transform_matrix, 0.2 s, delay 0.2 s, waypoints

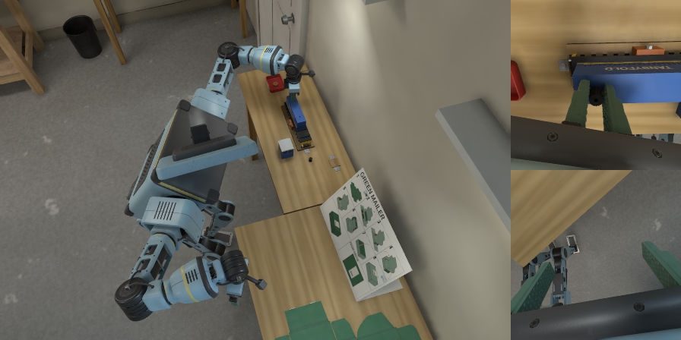R 350 -422 269, 0 0 -100, 0 -100 0, 110. L 385 541 121, 1 0 -100, 21 -98 0, 18. Base. Camera 535 -772 1645, -14 50 -86, 98 20 -4
right matrix: 1.000 0.001 -0.001 0.350 0.001 -1.000 0.002 -0.422 -0.001 -0.002 -1.000 0.269; gripper: 0.110
left matrix: 0.977 0.211 0.008 0.385 0.211 -0.977 -0.001 0.541 0.007 0.003 -1.000 0.121; gripper: 0.018
base: 0.000 0.000 0.000

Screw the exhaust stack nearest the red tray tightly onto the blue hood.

right matrix: 1.000 -0.001 0.000 0.348 -0.001 -1.000 0.000 -0.421 0.000 0.000 -1.000 0.270
left matrix: 0.977 0.212 0.006 0.370 0.212 -0.977 0.003 0.537 0.007 -0.001 -1.000 0.121; gripper: 0.017
base: 0.000 0.000 0.001
